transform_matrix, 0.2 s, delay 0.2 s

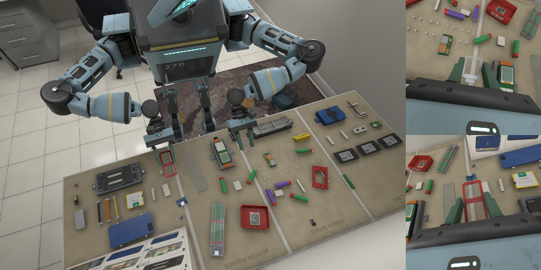R 540 -151 91, 81 11 -58, 14 -99 1, 46. L 528 176 65, 74 9 -67, 12 -99 0, 38. Camera 926 -66 869, -52 8 -85, 20 98 -3
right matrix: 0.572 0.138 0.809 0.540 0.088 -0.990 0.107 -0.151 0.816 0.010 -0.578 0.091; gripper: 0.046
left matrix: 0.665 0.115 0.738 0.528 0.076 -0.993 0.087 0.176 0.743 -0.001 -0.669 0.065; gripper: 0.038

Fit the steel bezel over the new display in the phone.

right matrix: 0.572 0.138 0.809 0.540 0.087 -0.990 0.108 -0.152 0.816 0.009 -0.578 0.091; gripper: 0.037
left matrix: 0.663 0.117 0.739 0.541 0.076 -0.993 0.089 0.092 0.744 -0.003 -0.668 0.069; gripper: 0.000
